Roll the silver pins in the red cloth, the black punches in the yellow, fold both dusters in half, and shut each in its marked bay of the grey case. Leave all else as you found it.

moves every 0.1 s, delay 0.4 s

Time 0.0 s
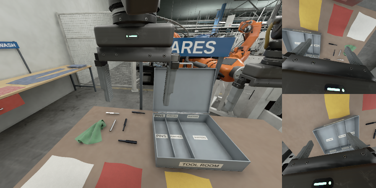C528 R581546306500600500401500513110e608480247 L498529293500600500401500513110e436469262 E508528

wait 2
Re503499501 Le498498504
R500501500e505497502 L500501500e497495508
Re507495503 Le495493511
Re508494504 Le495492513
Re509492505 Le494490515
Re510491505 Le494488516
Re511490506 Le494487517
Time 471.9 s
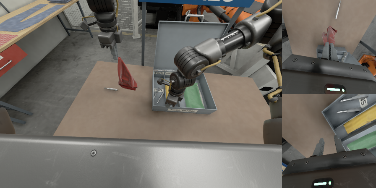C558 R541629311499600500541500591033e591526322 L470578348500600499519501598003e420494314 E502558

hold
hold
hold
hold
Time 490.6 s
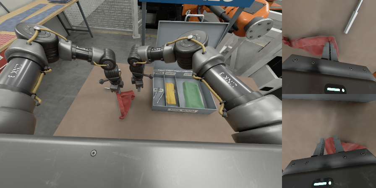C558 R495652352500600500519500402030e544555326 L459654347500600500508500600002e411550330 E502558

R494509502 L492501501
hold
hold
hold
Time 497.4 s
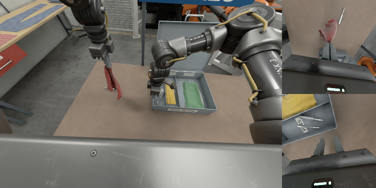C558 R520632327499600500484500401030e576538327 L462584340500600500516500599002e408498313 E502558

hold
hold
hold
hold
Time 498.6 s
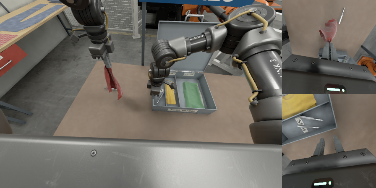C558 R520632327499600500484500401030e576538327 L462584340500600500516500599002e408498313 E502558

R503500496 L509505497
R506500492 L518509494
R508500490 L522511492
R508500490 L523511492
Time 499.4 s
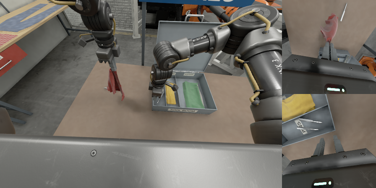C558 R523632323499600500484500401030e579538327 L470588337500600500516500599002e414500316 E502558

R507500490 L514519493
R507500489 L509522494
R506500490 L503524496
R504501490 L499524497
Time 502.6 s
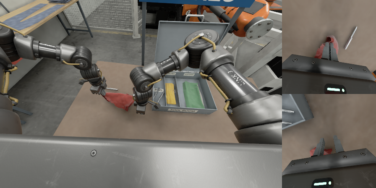C558 R502649308500600500484500401030e553554328 L436646338500600500516500599002e389541320 E502558

hold
hold
hold
R496501501500492500500
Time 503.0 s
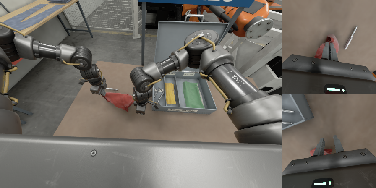C558 R502649308500600500484500401030e553554328 L436645338500600500516500599002e389541320 E502558

R490503503500485500500
R487504504500481500500
R488504504500481500497
R488504503500481500500
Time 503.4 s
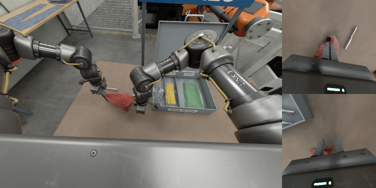C558 R502649309500600500488500401030e552554327 L436645338500600500516500599002e389541320 E502558

R488504504500481500500
R488503504500482501500
R488503504500482501500
R489504504500481500500e488496497
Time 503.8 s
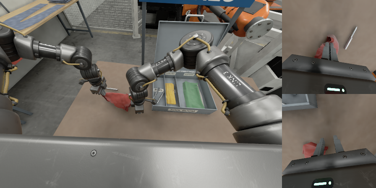C558 R497651310500600500516500401029e548554327 L436645338500600500516500599002e389541320 E502558

R488504504501481500500
R488503504501481500500
R488503503500482500497
R488504504500482500500e490505497
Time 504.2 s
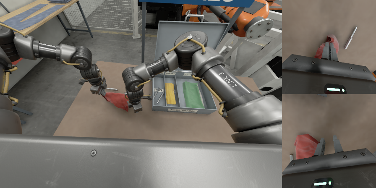C558 R491653312500600499542499409027e543554326 L436645338500600500516500599002e389541320 E502558

R488505504500481501500e493509497
R489505504500481501500e492508497
R489505504500482500500e491508496
R489509503500481500500e491515496
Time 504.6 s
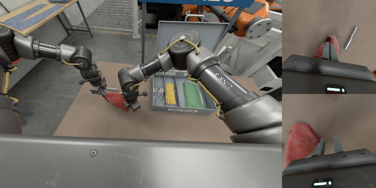C558 R486653314500600500565500424024e537553324 L436645338500600500516500599002e389541320 E502558

R488509504501481500500e493516496
R489511504501481500500e490512495
R489511504500482500500e491511495
R489510504500482501500e491513495
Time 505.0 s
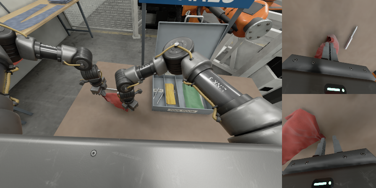C558 R481658315500600499583500445024e534559323 L436646338500600500516500599002e389542321 E502558

R491511503500482500497e493511495
R493510502501487500500e493509495
R496510501501494500500e496510496
R498508501e499510497
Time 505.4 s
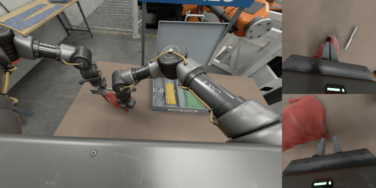C558 R477661317500600499595500469024e530564321 L436645338500600500516500599002e389541320 E502558

R500508500e501512498
R500508500
R501508500
R500504500
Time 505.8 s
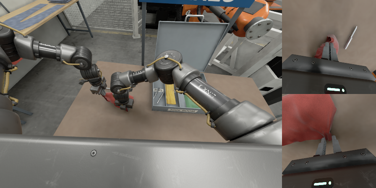C558 R475666318500600500598500481021e528568319 L436646338500600500516500599002e389541321 E502558

hold
hold
hold
R500501500
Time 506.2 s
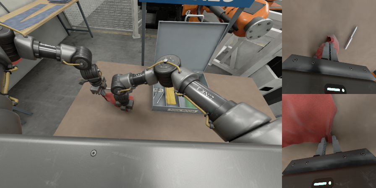C558 R475669318500600500598500481021e528571318 L436646338500600500516500599002e389541320 E502558

hold
R500502500
R501502500
hold
hold
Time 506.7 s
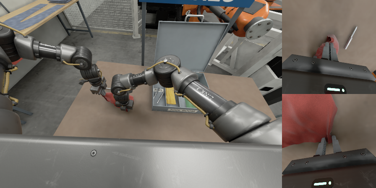C558 R474669318500600500598500481021e528571318 L436646338500600500516500599002e389541321 E502558

R500503500499500500496
hold
hold
R501502500
R501502500500500499496
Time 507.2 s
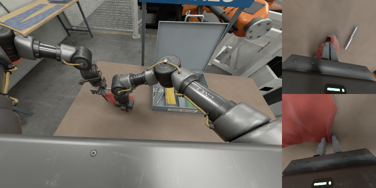C558 R474669318500600500598500481021e528571318 L436646338500600500516500599002e389541321 E502558

hold
hold
R501502499500500500500
R501503499500500500496
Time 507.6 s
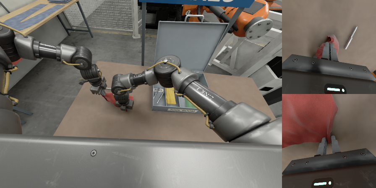C558 R474669318500600500598500481013e528571318 L436646338500600500516500599002e389541321 E502558

R501502500
hold
hold
R501503500500500500497
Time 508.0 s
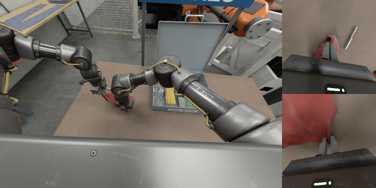C558 R474669318500600500598500481009e528571318 L436646338500600500516500599002e389541321 E502558

hold
R501502500500500500505
hold
R501503500500500499495
hold
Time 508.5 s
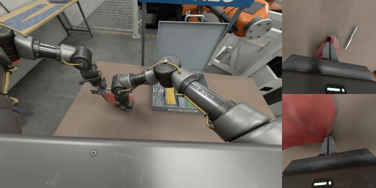C558 R474669318499600500598501481003e528571318 L436646338500600500516500599002e389541321 E502558

R501502500
hold
hold
hold
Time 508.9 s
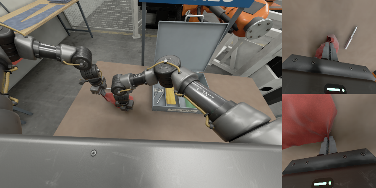C558 R474669318500600500598500481003e528571318 L436646338500600500516500599002e389541321 E502558

R501503500
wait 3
R503496499500502500500 L504492503499504500500
R505490498500504500500 L507484507499509500500
R505485497500505500500 L509480509500511501500
R505484497500505500500 L509480507500511501500
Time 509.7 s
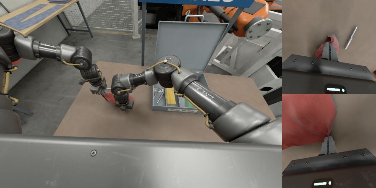C558 R474669318500600500598500481002e528571318 L436646338500600500516500599002e389541321 E502558

R505484497500505500500 L510481507500511500500
R505484497499506500500 L510481508500511500500
R504484497499507500500 L511482508500511500500
R504482497500507499500 L513482509500512500500
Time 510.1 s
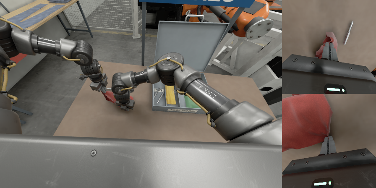C558 R476664317500600500597500475002e531569320 L439638341499600500529500596002e392536321 E502558

R505479495500510499500e504481504 L514483508500513500500
R505475495500514500500e504476505 L515483508500514500500
R505473494500515500500e504472504 L515483508500514500500e516485503
R505473494499515500500e503470503 L516483508500513500500
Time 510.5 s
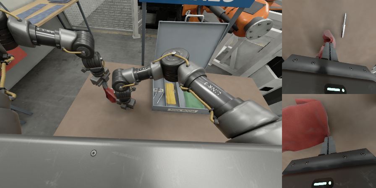C558 R478657315500600500594500466002e534565322 L444631344500600500545500589002e396531322 E502558

R505473494499516500500e502469501 L517483508500513500500e508492502
R505474494499515500500e502472501 L516484508500514500500e516488502
R504474494500515499500e502475500 L516484508500514500500
R504473494500516500500e503473499 L518484508500514500500
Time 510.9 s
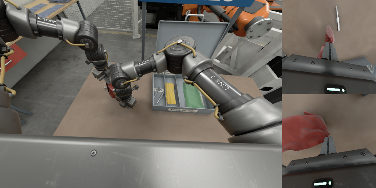C558 R480645313500600500585500447002e535553323 L450623348500600500562500579002e402524324 E502558

R505474494500515500500e503472498 L518486507500514500500
R505473494499515500500e505473498 L518486508500514500500
R504473494499516500500e504475497 L519488507500514500500
R503475494500516500500e503474496 L520490506500515500500
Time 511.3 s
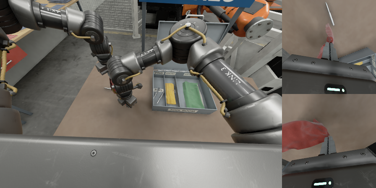C558 R482634311500600500570500429002e536542323 L458616351500600500576500564002e409519324 E502558

R502478495500516500500e502479496 L521493505500516500500
R501482496499518500500e502486497 L521494504500516500500
R501484496499519499500 L521496504500516499500
R501484497500519500500e501486496 L522496505500516499500
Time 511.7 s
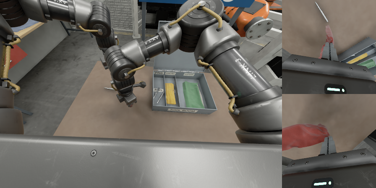C558 R484623308500600500552500415002e538530322 L465611354499600499588501547002e418516325 E502558

R500484496500518500500e500481494 L523497504500517500500
R500484496500518500500e501483495 L523497504501517500500
R501484496500518500500e502489497 L523497503501516500500
R500485497500518500500e503492498 L521497503500515500500
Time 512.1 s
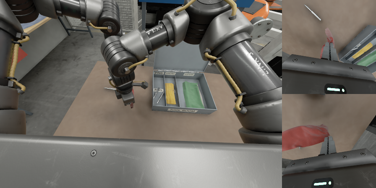C558 R484616307500600500528500404002e539524321 L474609356500600499597500525002e426514326 E502558

R500491498499511500500 L513499502500510500500
R500497499499504500500
hold
L499500500
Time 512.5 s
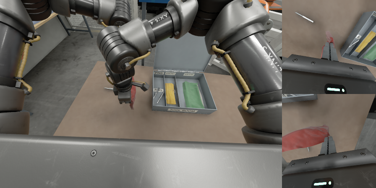C558 R484609305500600500501500400002e540519319 L484608358499600500600501501002e436513326 E502558

hold
hold
hold
hold
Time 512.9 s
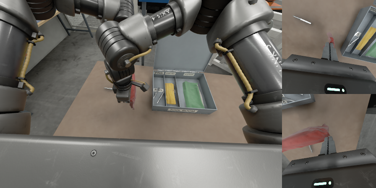C558 R484608305500600499498499400002e540518319 L485608358500600500600500498002e437513326 E502558

hold
L499500501
R500499498 L500500502
R500499497 L501499503
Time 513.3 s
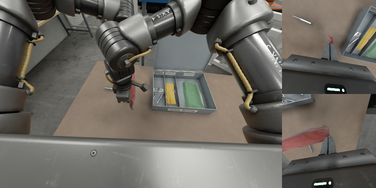C558 R484608305500600499498499400002e540518319 L485608358500600500600500498002e437513326 E502558

R500500496 L501499503
R500500496 L500499503
R500500500 L500500500
hold
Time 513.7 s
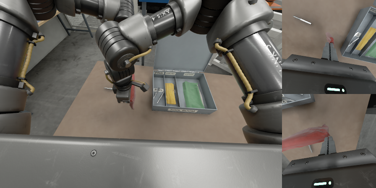C558 R484608304500600499498499400002e540518319 L485608358500600500600500498002e438513326 E502558

hold
hold
hold
hold
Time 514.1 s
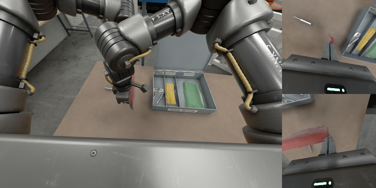C558 R484608304500600500498500400002e540518319 L485608359500600500600500498002e438513326 E502558

hold
hold
hold
hold
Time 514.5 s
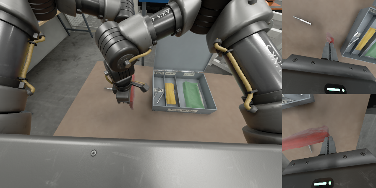C558 R484608304500600500498500400002e540518319 L485608359500600500600500498002e438513326 E502558

hold
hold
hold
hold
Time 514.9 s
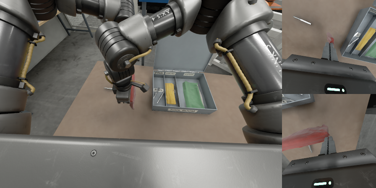C558 R484608304500600500498500400002e540518319 L485608359500600500600500498002e438513326 E502558

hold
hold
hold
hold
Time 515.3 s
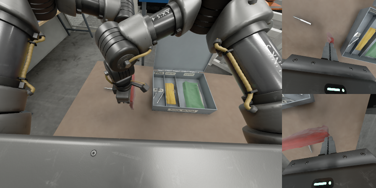C558 R484608304500600500498500400002e540518319 L485608359500600500600500498002e438513326 E502558

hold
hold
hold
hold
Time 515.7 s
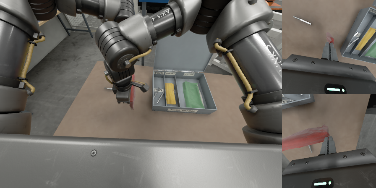C558 R484608304500600500498500400002e540518319 L485608359500600500600500498002e438513326 E502558

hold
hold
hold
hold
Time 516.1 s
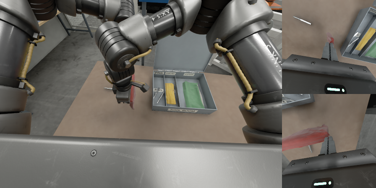C558 R484608304500600500498500400002e540518319 L485608359500600500600500498002e438513326 E502558

R490501500501501503500 L491501500500501500500
R479501501501502506500 L483501500500502500500
R474502501501503508500 L479502500500503499500
R473502501501503508500 L479502500500503499500
R475502501500503508500 L480502500500503500500
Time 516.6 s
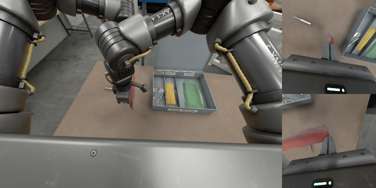C558 R483608304498600500498500400002e539519319 L484608359499600500600501497002e436513326 E502558

R475501501500503508500 L481502500
R476501501501503509500 L481502500500502500500
R475502501501503509500 L481502500500503500500
R474502501501503509500 L480502500501503500500
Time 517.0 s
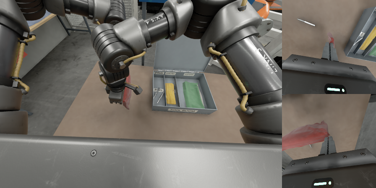C558 R472609305488599501494500400002e537522319 L476609359500600500600499493002e429513326 E502558

R475503502501503509500 L480503500500503500500
R477506502501502509500e497511502 L481506501500502500500
R480509502501501509500e498512502 L482510502
R482513503501500509500 L483514502e484515502
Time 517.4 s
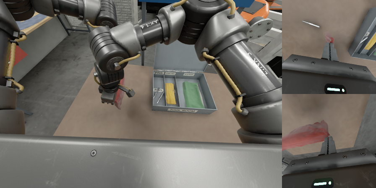C558 R461610306475597503489500401002e535526320 L467610359500600500599500490002e422513325 E502558

R486517503501500509500 L486517502e486519504
R493520502501500506500 L493520501e494516505
R501521500 L501522500
R508521498 L507521499
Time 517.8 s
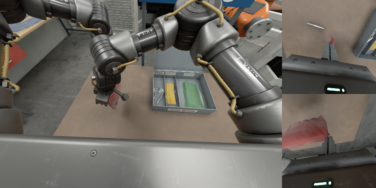C558 R452614307464593505488500401002e533532321 L459614360500600500599500488002e415516325 E502558

R511521498 L510520498
R512519498500500498500 L513519498
R513518497499500496500 L514518498
R515518497499501495500 L514518497
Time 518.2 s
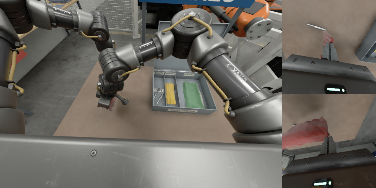C558 R452623307459591506488500401002e535540323 L459623360500600500599500488002e415523327 E502558

R516518497499501495500 L515518497
R516517498500500496500 L516517497
R515517498500500496500 L516516498
R516517498499500495500 L516516498
